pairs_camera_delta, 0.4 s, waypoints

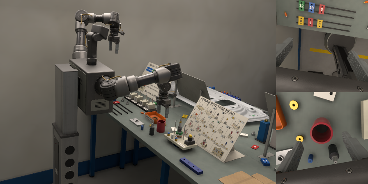R 171 152 2199, -2 94 34, 53 30 -79, 78. L -194 -328 2510, -7 95 32, 47 31 -82, 110. Base. Camera 961, 7 -95 -32

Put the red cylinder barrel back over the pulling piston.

R: position x=-7 y=+62 z=+21 rotation rx=-1.5 ry=-1.1 rz=+2.9 | L: position x=+0 y=+0 z=-2 | base forward=+0 left=+0 turn_left=+0.0
